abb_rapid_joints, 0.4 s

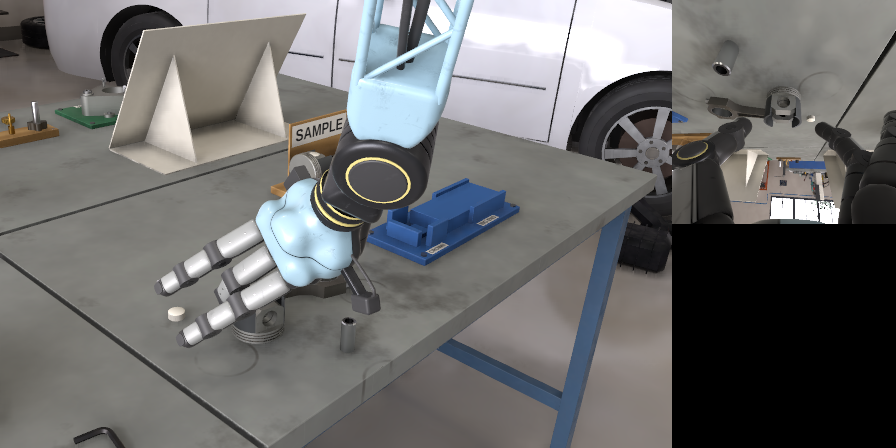R joints -33 49 -35 126 -4 -19 -43, 711 -65 86, 54 -30 -79, 48 88 0, 87, tips 0 -56 176, 30 125 157, 0 54 178, -30 125 157. Torso joints 565. Camera 381 553 490, 35 -84 -42, -91 -41 5
MoveAbsJ [-32.5,49.2,-35.5,126.3,-3.7,-19.3,-43.2], vmax, fine, tool0;
g_MoveTo 87.0;
Set_thumb [0.0,-56.4,176.1];
Set_index [30.3,124.9,156.6];
Set_middle [0.0,53.9,178.0];
Set_ring [-30.3,124.9,156.6];
Set_torso [565.2];

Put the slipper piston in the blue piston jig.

MoveAbsJ [-30.8,52.6,-34.2,124.1,-3.6,-20.7,-42.6], vmax, fine, tool0;
g_MoveTo 74.3;
Set_thumb [0.0,-50.2,176.1];
Set_index [30.3,125.0,156.5];
Set_middle [0.0,46.2,178.0];
Set_ring [-30.3,125.0,156.5];
